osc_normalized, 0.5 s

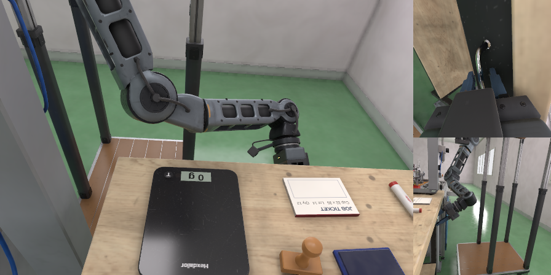R 542 522 797, 82 12 -55, 56 1 83, 36. Camera 940 250 1339, -75 7 -66, 2 100 8

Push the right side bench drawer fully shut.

[-0.288, -0.022, 0.117, -0.005, -0.012, 0.002, -0.25]
